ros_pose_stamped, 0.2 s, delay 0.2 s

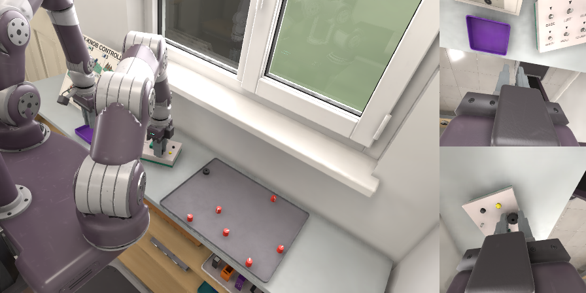R 429 76 801, 0 0 -100, -96 -30 0, 24. L 312 300 861, 0 0 -100, 0 -100 0, 18. Base. Camera -137 -519 1507, 66 41 -63, 60 -79 13
right_pose: {position: {x: 0.4292, y: 0.0755, z: 0.8007}, orientation: {x: 0.805, y: -0.594, z: 0.001, w: 0.001}}
right_gripper: {position: 0.0236}
left_pose: {position: {x: 0.3117, y: 0.3001, z: 0.8610}, orientation: {x: 1.000, y: 0.001, z: 0.001, w: 0.000}}
left_gripper: {position: 0.0177}
base: {forward: 0.0000, left: 0.0000, turn_left: 0.000}

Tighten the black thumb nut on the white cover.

right_pose: {position: {x: 0.4291, y: 0.0756, z: 0.8008}, orientation: {x: 0.486, y: -0.874, z: 0.000, w: -0.002}}
right_gripper: {position: 0.0000}
left_pose: {position: {x: 0.3118, y: 0.3001, z: 0.8610}, orientation: {x: 1.000, y: 0.001, z: 0.002, w: -0.001}}
left_gripper: {position: 0.0183}
base: {forward: 0.0000, left: 0.0001, turn_left: 0.000}
